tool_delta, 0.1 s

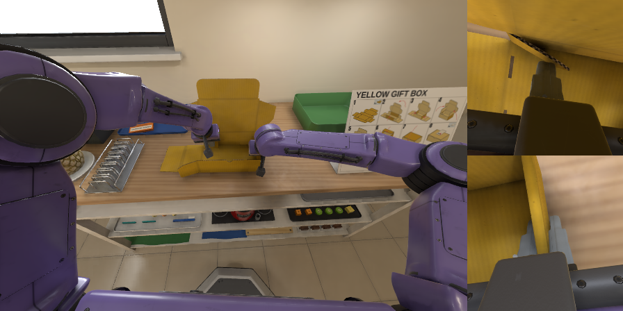R 101 470 443, -1 83 56, 100 0 2, 14. L -91 449 479, 9 89 46, 99 -11 2, 0. Base. Head 2 48. Camera 501, 0 74 67, 100 0 0

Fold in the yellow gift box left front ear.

R498499505500501500496 L521503460500500500500 B500500500
